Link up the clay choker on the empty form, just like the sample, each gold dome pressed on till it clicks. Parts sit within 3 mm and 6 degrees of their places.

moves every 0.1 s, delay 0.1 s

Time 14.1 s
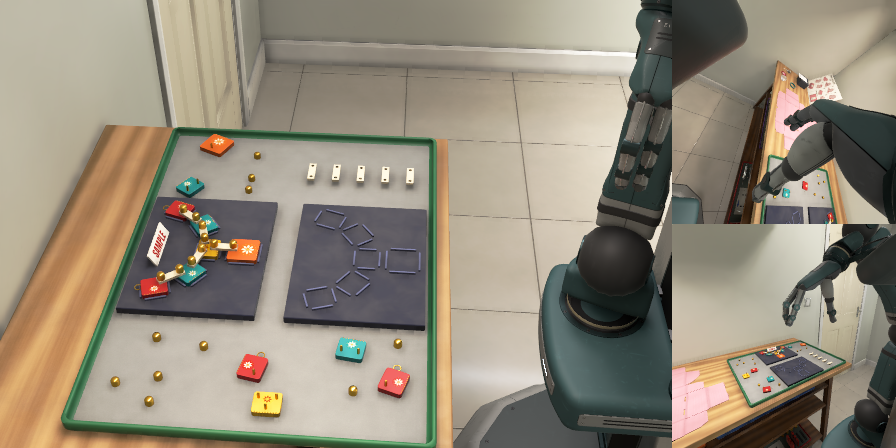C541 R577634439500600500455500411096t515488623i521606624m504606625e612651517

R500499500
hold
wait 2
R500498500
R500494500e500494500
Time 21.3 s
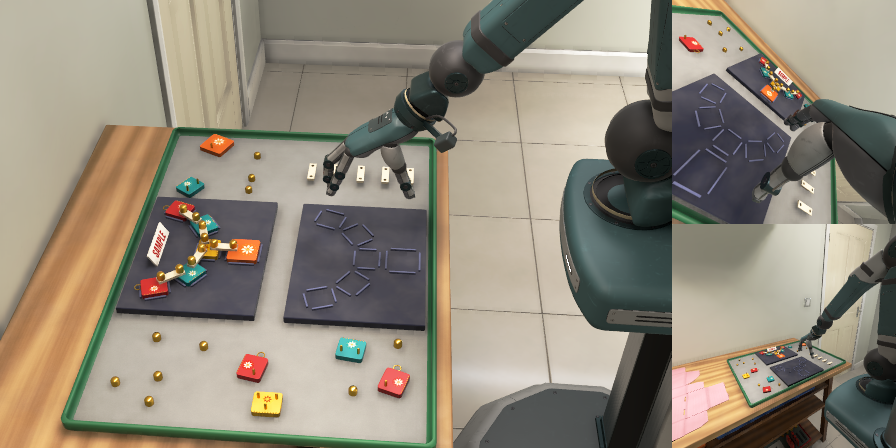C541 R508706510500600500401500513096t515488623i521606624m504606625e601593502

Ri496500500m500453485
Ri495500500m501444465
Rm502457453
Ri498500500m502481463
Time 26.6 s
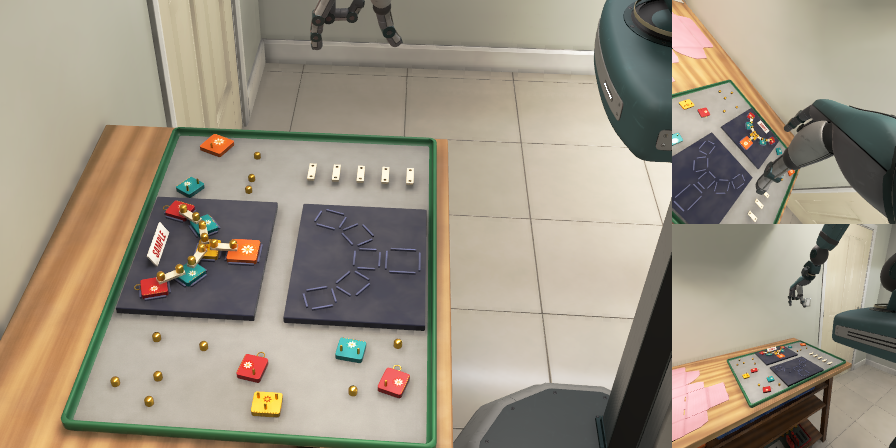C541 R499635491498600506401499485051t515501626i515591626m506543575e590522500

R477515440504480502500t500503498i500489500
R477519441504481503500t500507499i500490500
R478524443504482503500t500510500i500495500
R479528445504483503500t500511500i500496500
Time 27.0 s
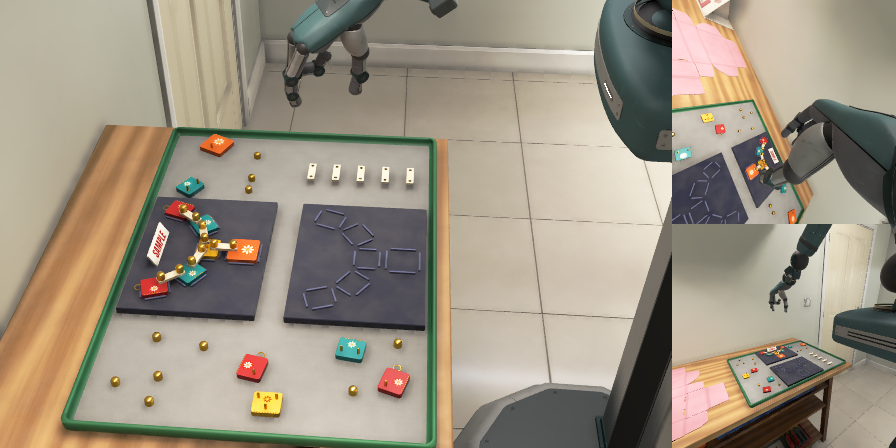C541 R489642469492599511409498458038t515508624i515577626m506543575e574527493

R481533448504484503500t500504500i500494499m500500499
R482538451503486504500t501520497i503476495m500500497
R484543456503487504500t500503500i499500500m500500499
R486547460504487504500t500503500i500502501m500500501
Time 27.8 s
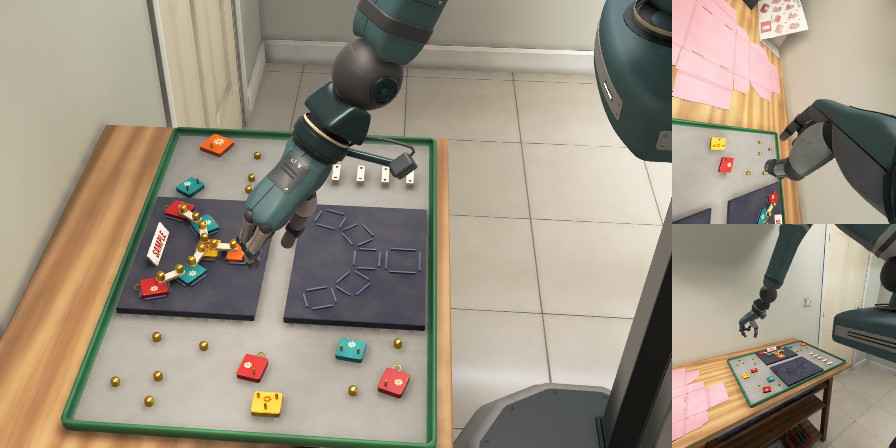C541 R476673438479596517430498429024t515520624i515573625m506543574e548549474

R496560483504491504500
R497561487504492504500
R498562490504492504500
R499561493503493504500
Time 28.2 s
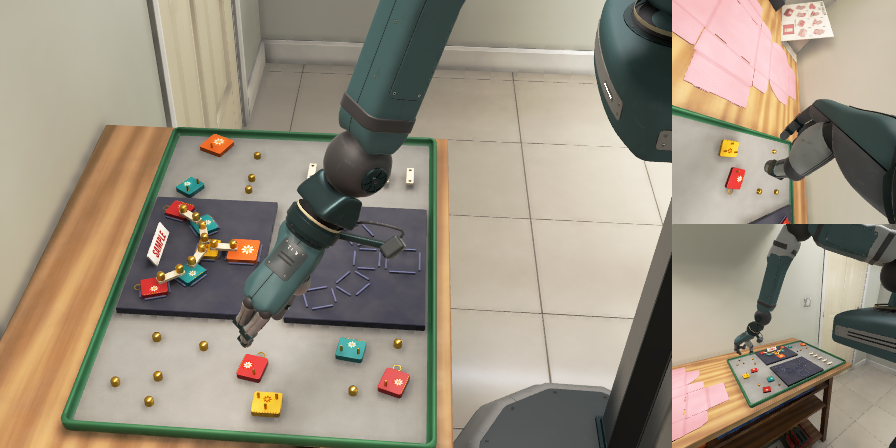C541 R473697431473594520439499421025t515519624i515575625m506543574e537569465

R500554496503494504500
R501543497502496503500
R501525498501497502500
hold
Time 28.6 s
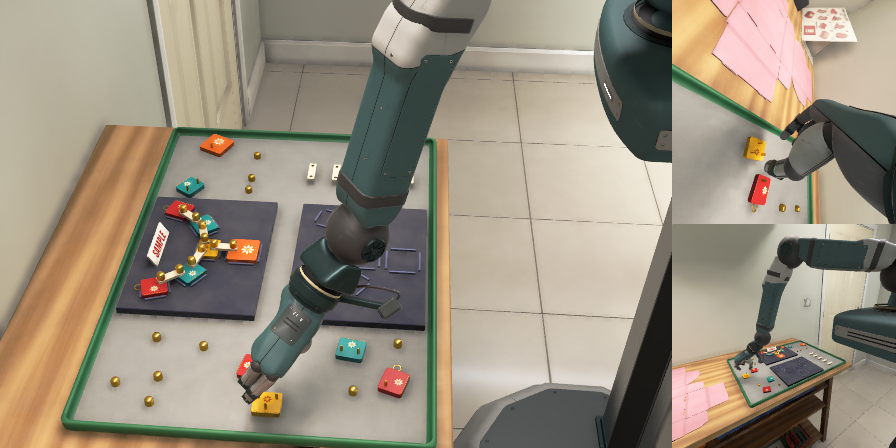C541 R472719429467592521446500416025t515519624i515575625m506543574e532588461

hold
hold
hold
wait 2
R501505501503494505500
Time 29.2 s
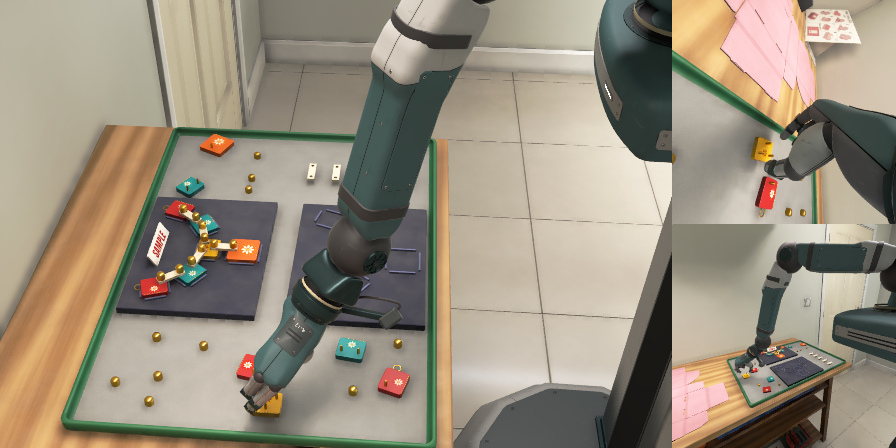C541 R472721428465591521447500415025t515519624i515575625m506543574e532590460

R503510501506488510500
R504514500508486514500
R503514500507487514500
R502513500504491510500
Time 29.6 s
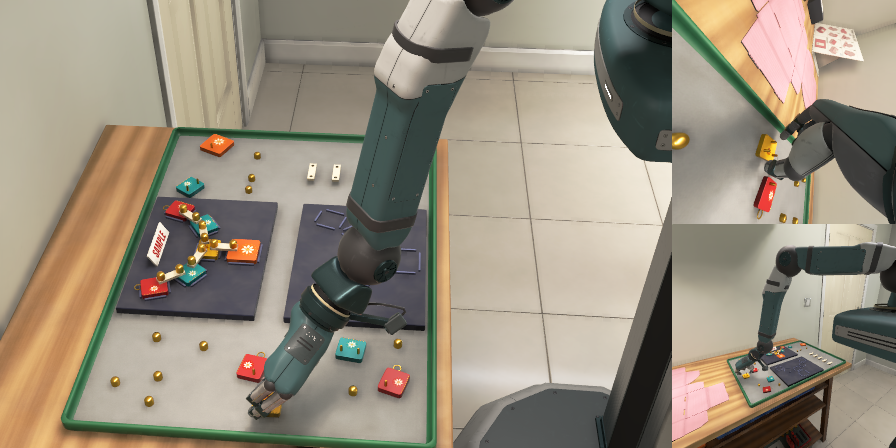C541 R473725428452585522458500409025t515519624i515575625m506543574e532594459

R501511500502496505500
R500507500
hold
Rt501500500
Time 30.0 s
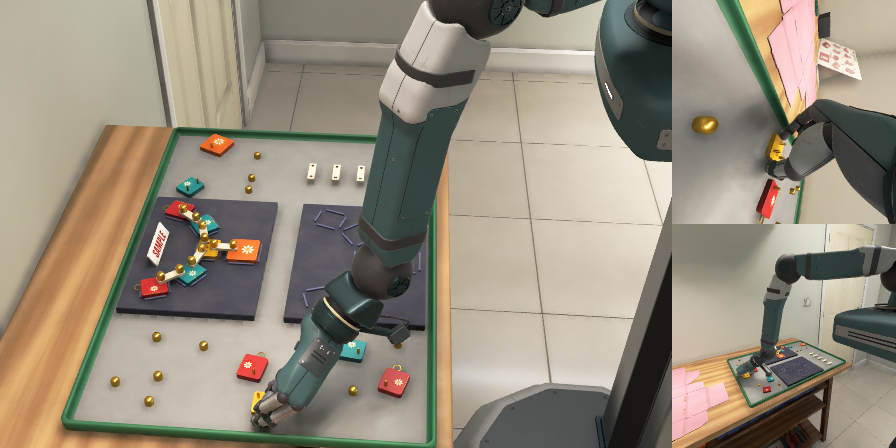C541 R473728428442579521466500406025t514519624i515574625m506543574e531599458

hold
Rt502500500
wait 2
R500502501
R500501501t503500500i501500500
hold
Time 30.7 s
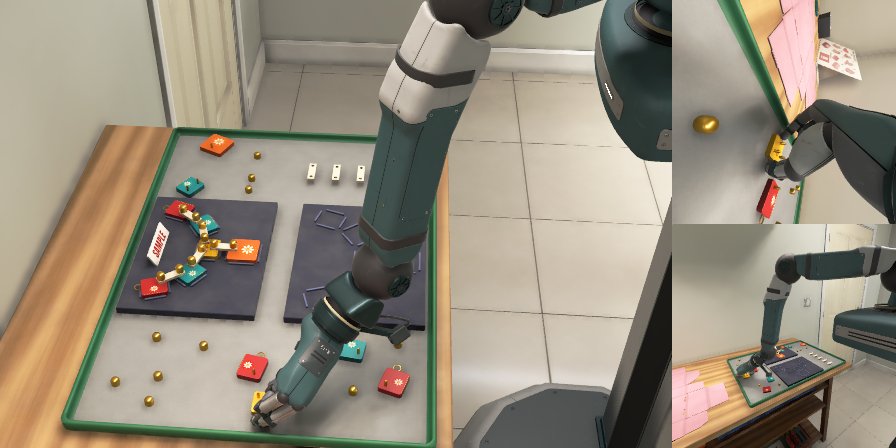C541 R473728428442579521466500406025t514519624i515575625m506543574e531599458

hold
Rt501505500i500496500
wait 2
Rt500504500i500495500
Rt501504500
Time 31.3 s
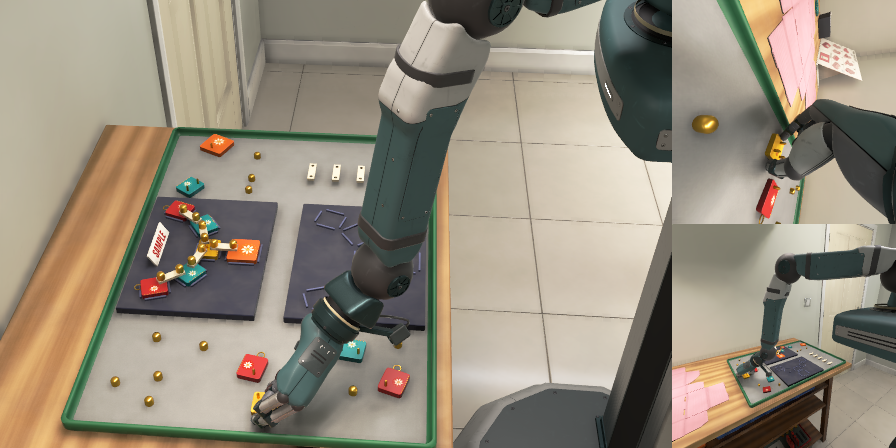C541 R473728428442579521466500406022t514521624i515573625m506543574e531599458

Rt501504500i501495500
Rt501505500i501494500
Rt501502499i501496499
Rt501503499i501495499m500500497
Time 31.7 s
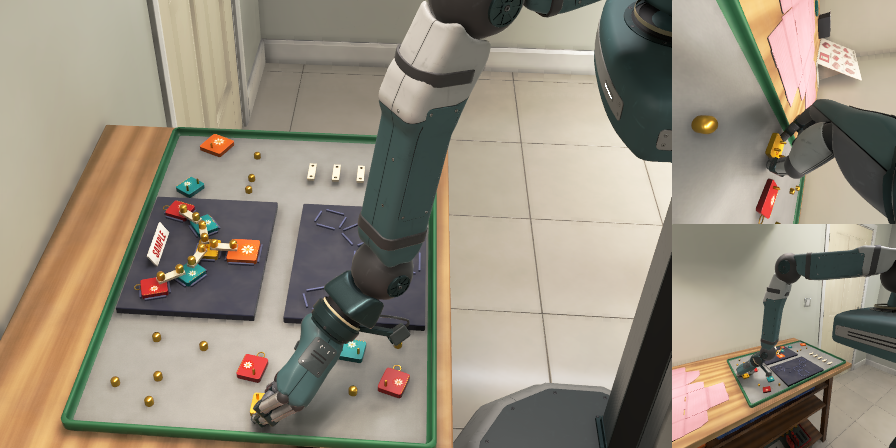C541 R473728428442579521466500406019t514524625i515572626m506543574e531599458

Rt501504499i501493499
R499501501498504496500m500500497
R498500501495509489500m500500497
R497499501493515483500
R496500502491518481500
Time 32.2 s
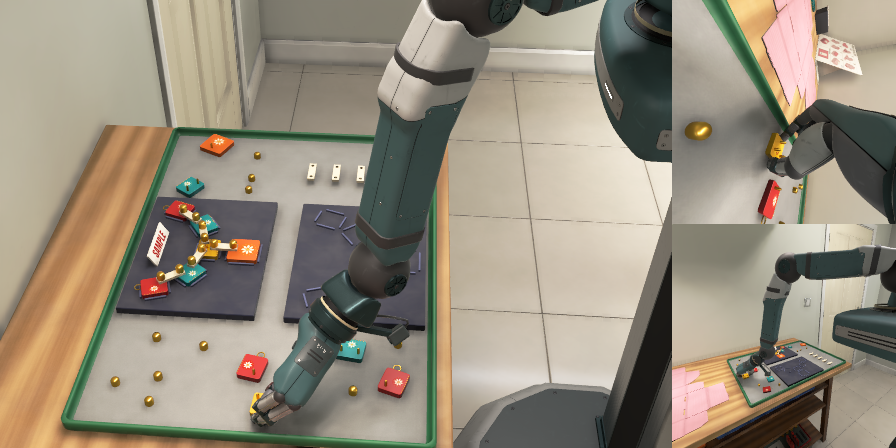C541 R473728428448583521461499408018t514524624i515571626m506543571e531598459

R496500502490521482500
R496501503488523483500
R495501504487525484500
R496501504486526485500
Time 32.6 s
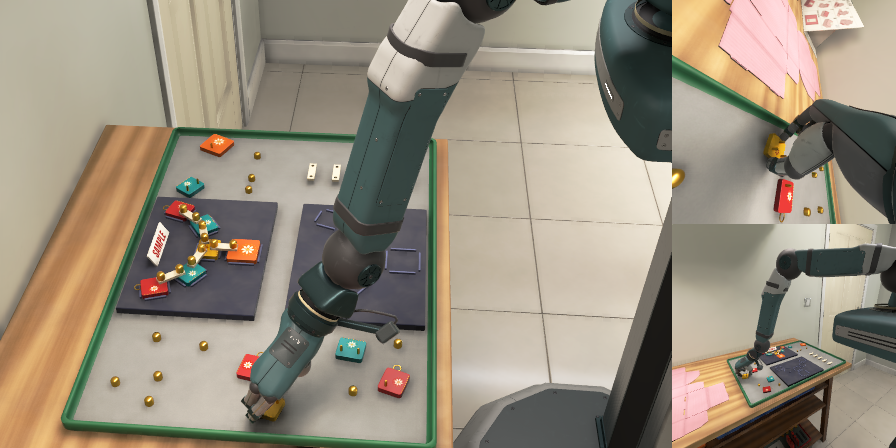C541 R472727428476595518437499422018t515524624i515570626m506543569e531595460

R496502505485527487500
R497502505483529488500
R498502506482529490500
R499502506481529492500
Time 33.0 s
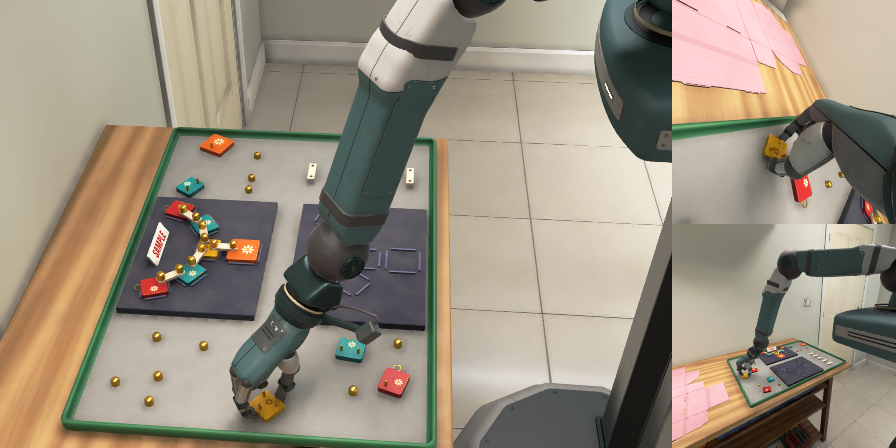C541 R472727428498600502413499451018t515523624i515569626m506543569e530595462

R499502506481527493500
R500502506480526495500
R501503505480524497500
R502504504479523499500
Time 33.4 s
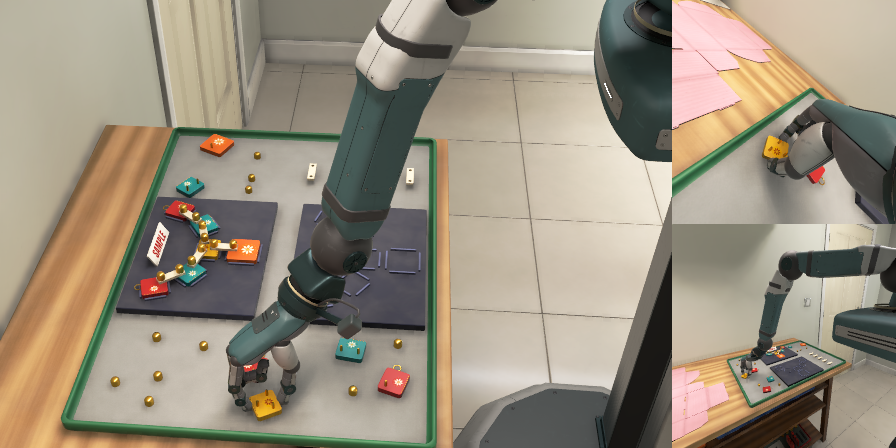C541 R472727429503597475401500487018t513524624i515570626m506543569e528596465

R502504504479521501500
R502505504479518502500t503504500i500495499m500500499
R502505503484513502500
R501504502491507501500
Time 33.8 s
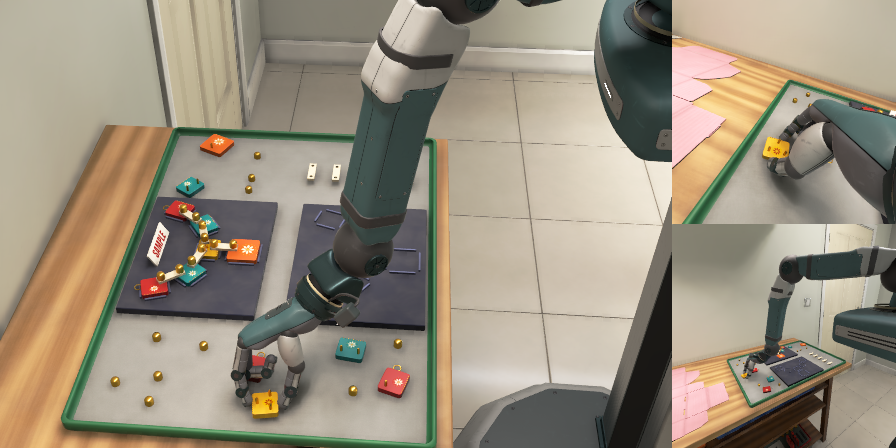C541 R472727430492586449401500515018t514524624i515570626m506543569e528600465

hold
hold
R499492501506496499500t501506499i501494499
R499481500513490498500t501508499i501492498m500501498
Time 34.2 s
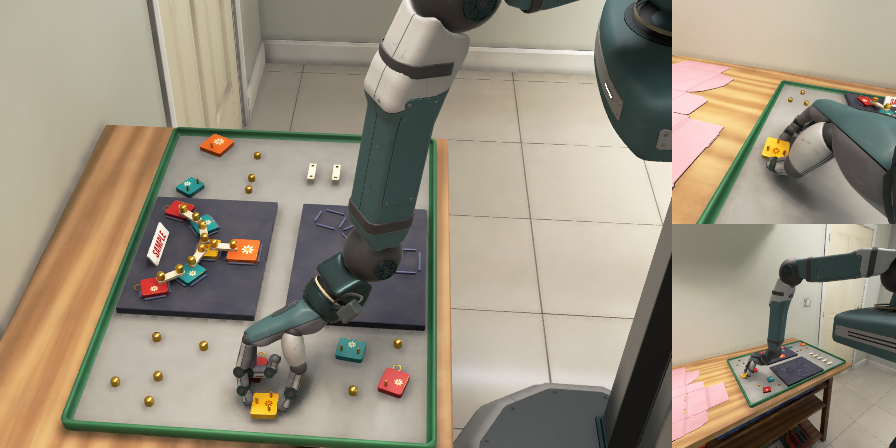C541 R472727429488581443402500521018t515524624i515570626m506543568e527601465

R500472502521483496500i501491498m500500497
R503472506525478495500t500506499i500494499m500500497
R505474511527475494500i500495499m500500499
R508479516527473492500i501494499
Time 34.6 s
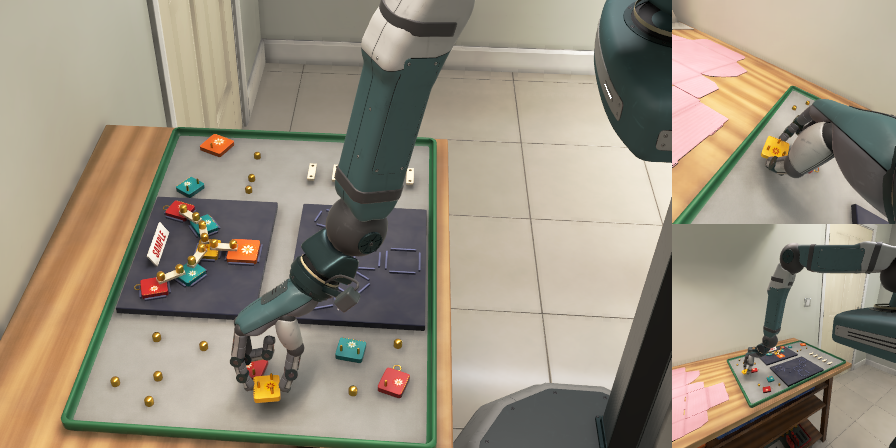C541 R473719431501594465400501500017t516524625i515569625m506544566e529588466

R511485519525471491500t500507499i501493499
R512489520523470490500t500508498i501492498m500501499
R513493521521469490500t500509498i501491498
R512495523519468489500m500501498
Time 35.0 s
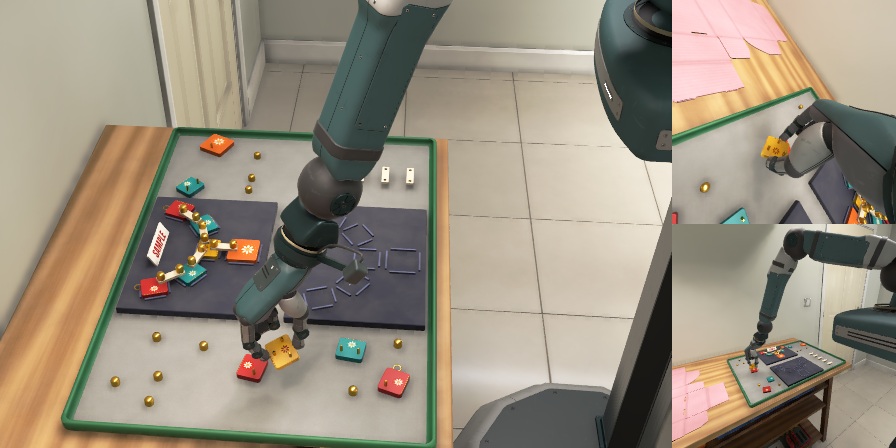C541 R478713440518598504408519464018t516524625i515570626m506544565e531578469

R513498524518468487500t499507499i501493499
R514499524516467486500t500508498i502492498
R515500524513466486500t500509498
R515501525511466485500m500500499
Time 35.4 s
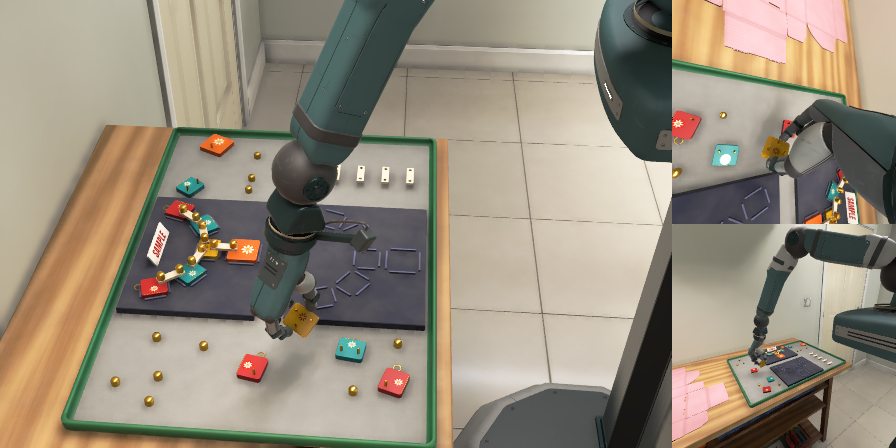C541 R483711451525589538437545436018t515524624i515569625m506545564e531577471

R515502526509466484500t500507499i500493499
R515501527506466483500t500508499i500492499
R516501527504466482500t500509498
R517501527502467481500
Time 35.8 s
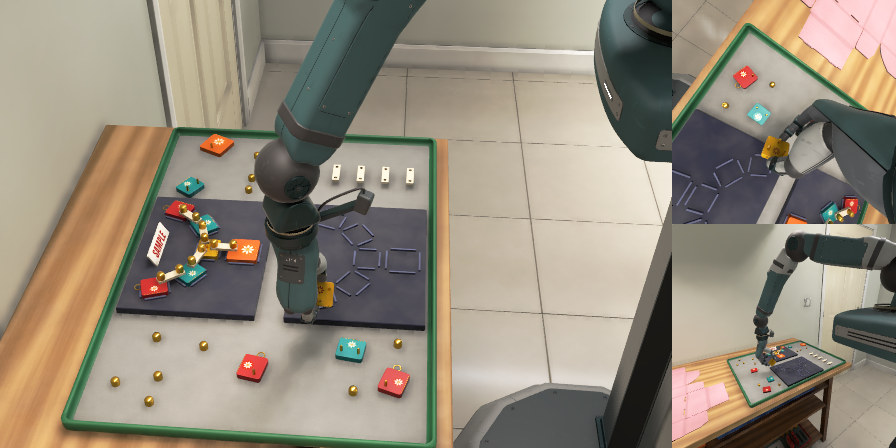C541 R489711462518578560484563424018t515524625i515570625m507545563e529580473

R516500528499468480500
R516500529497468479500
R517500529494469478500
R517501529492470477500
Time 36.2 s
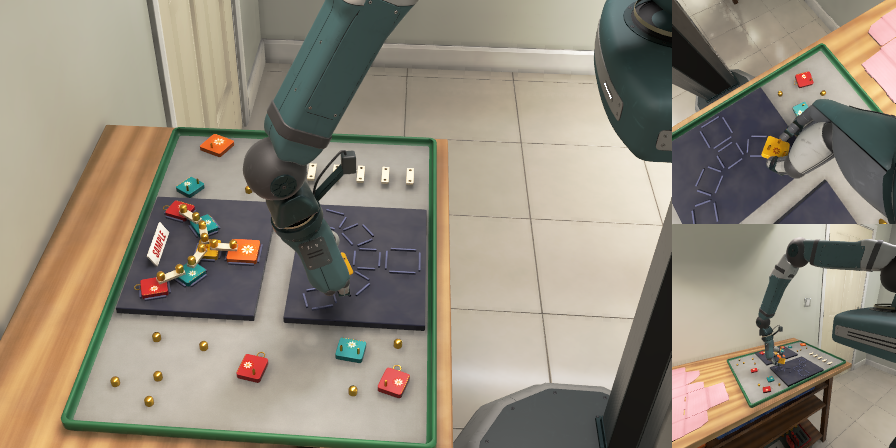C541 R496711475509574566537559428018t515525624i515570626m507545563e526584476

R516503530489472476500
R514506530486473476500
R513511528483475476500
R512516524481477477500
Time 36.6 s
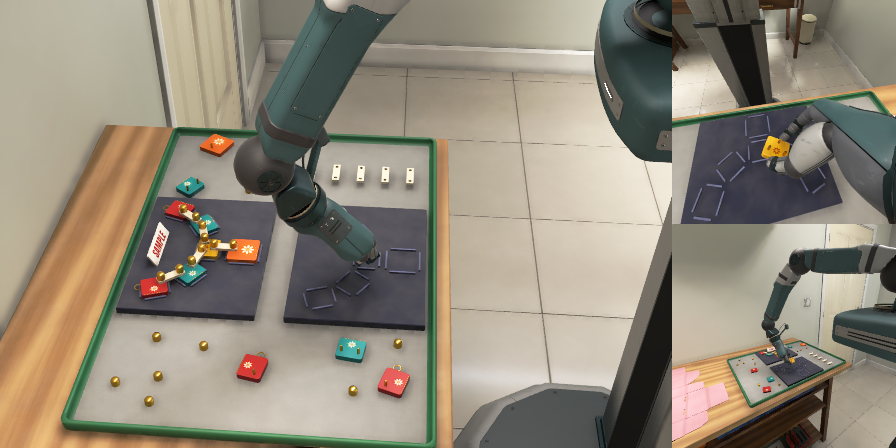C541 R502712487509581558578530445018t515525624i515570626m507545563e523591482

R507521516482481481500
R503523507485485485500t500506499
R501516501492492491500t499504499i501494499m500500501
R501506499497497497500i501495499m500499503
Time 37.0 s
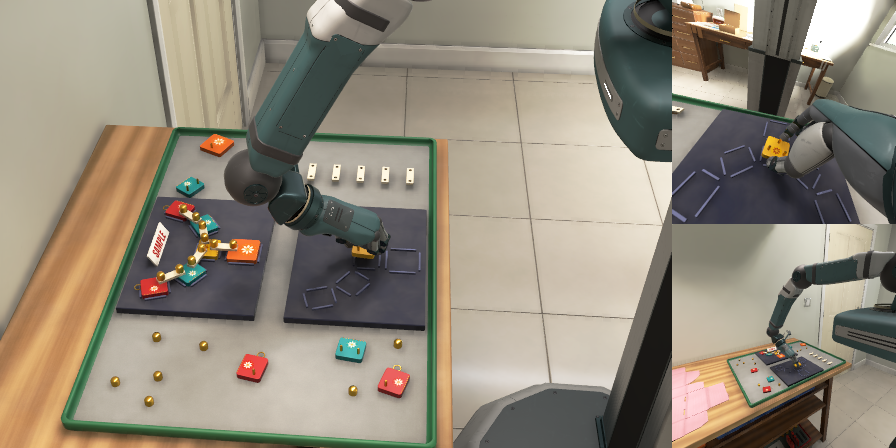C541 R505720494520590540594494467018t515525624i515570626m507545563e520606488

Rt500504499m500499504
hold
hold
hold
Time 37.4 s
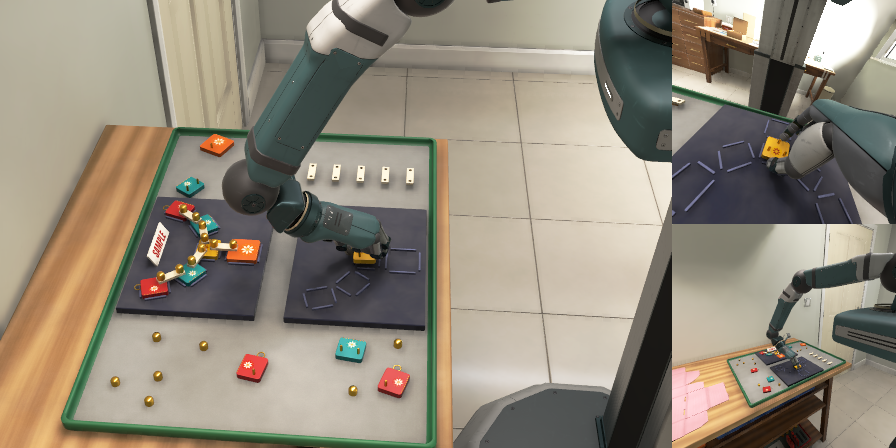C541 R506722494521590538595491470018t514524624i515569626m507544566e520609488

hold
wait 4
R500500501
hold
hold
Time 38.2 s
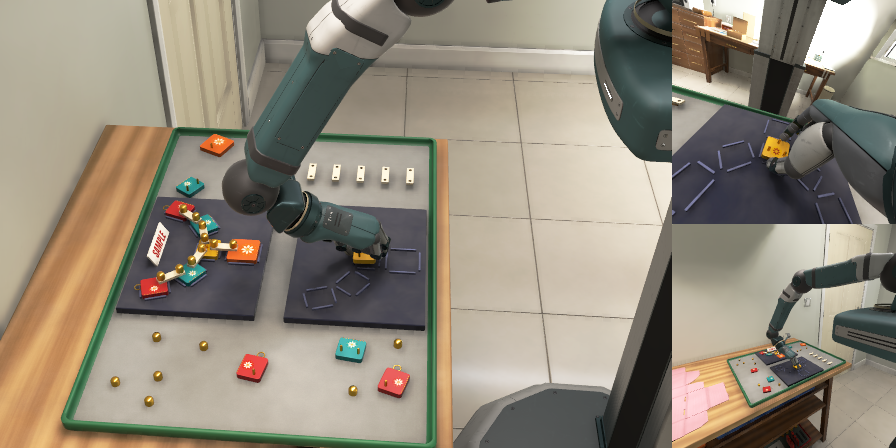C541 R506722494521590538595491469018t514524624i515569626m507544567e520608488

hold
R502502500497497501500
R504503500494495501500
R504503500495496501500
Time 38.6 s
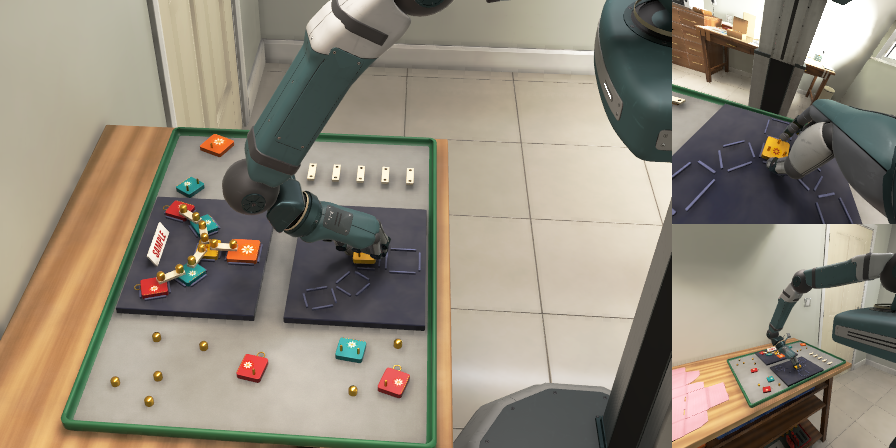C541 R506722494520591537595491471018t514524624i515569626m507544567e520608488

R501503500
hold
R499501501
R498500503499500500500
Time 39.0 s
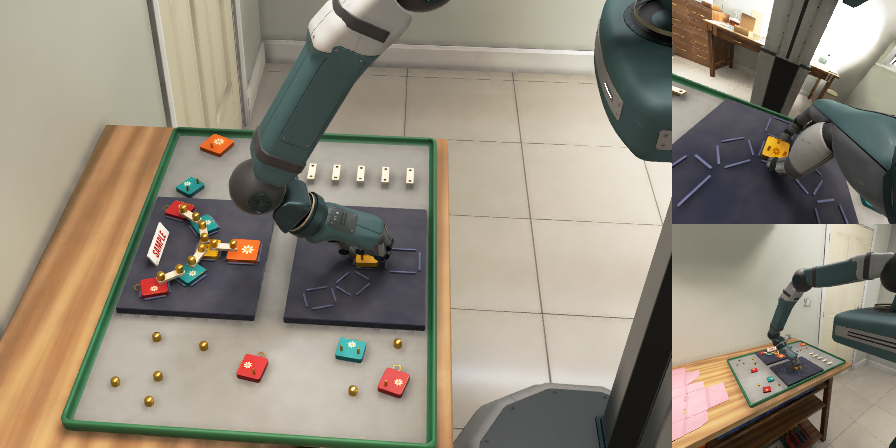C541 R507723494518592534596490475018t515524624i515570626m507544567e520607488

R498501504498500500500
R498501503
R499501501
hold
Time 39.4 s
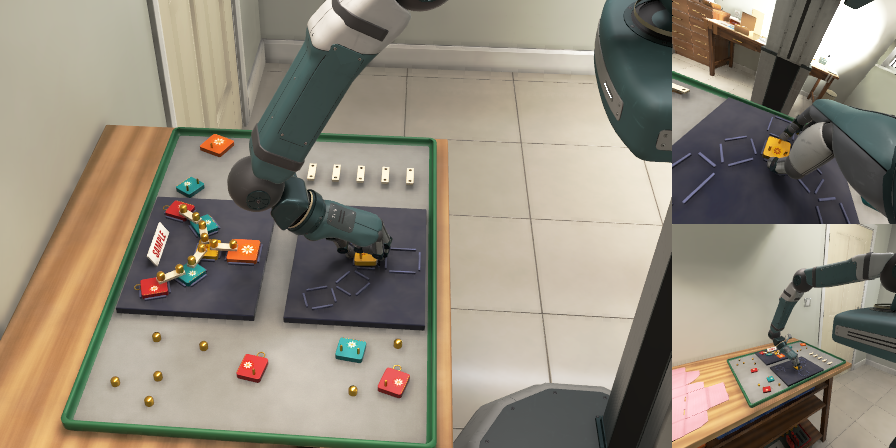C541 R506724495518593532596490475018t514525624i515570626m507544567e520607489

Rt502505499i501493498
Rt501506499i501492498
Rt501507499i501491498m500500499
Rt501506499i501493499
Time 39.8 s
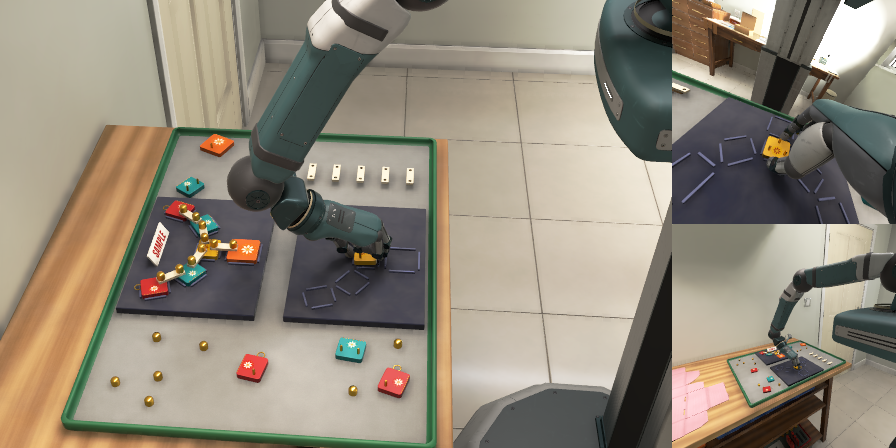C541 R506724495518593532596490475018t515525624i515570625m507544567e520607489

Rt500502500i500498500
Rt500499500i500501500m500500501
Rt500497500i500503500m500500501
hold
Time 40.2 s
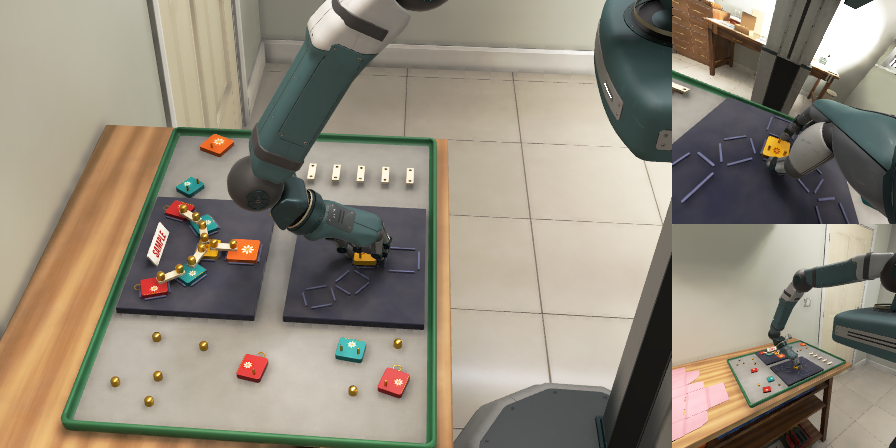C541 R506724495518593532596490475018t515524624i515571626m507544566e520607489

hold
R500500500
R500496500t499497500
R499491500500500501500t499497500
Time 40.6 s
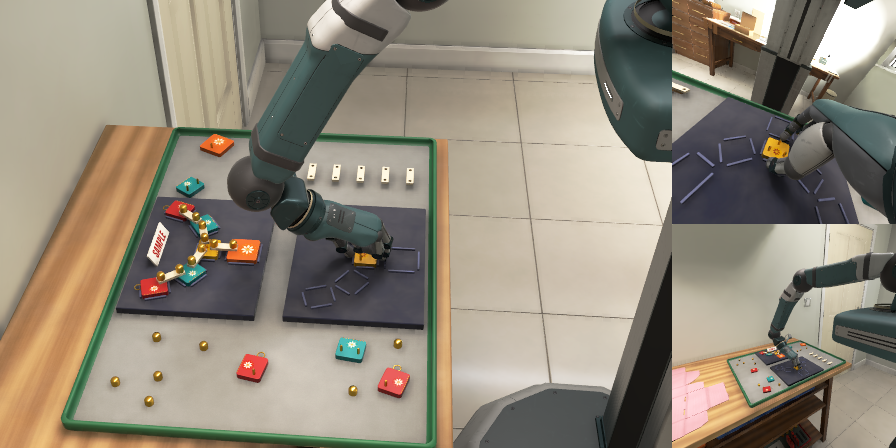C541 R506724495518593532596490475020t515523624i515573625m507544567e520607489

R497487501499501506500t500498500m500500502
R497487502499501510500m500499504
R498491502499501508500m500500505
R499496501m500500505
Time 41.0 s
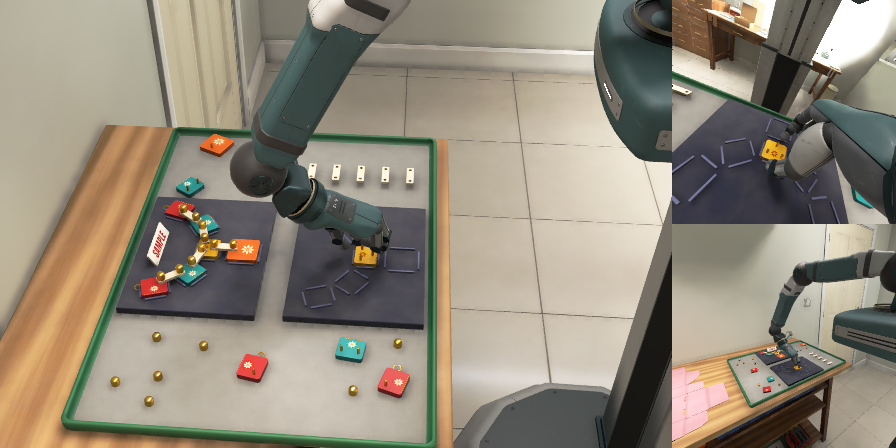C541 R505719495509594531597499474023t515521624i515573625m507543570e521597490

hold
hold
R499491497507508507500m500500501
R497483492514518514500
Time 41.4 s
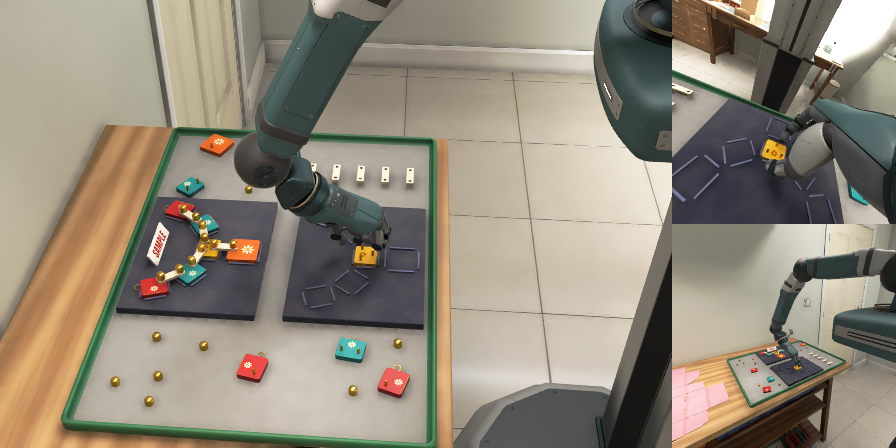C541 R504719495509595531597500474023t515521624i515573625m507544573e521597490

R493483485518525519500
R490489480517528520500
R486494478515530521500
R485497479512532521500
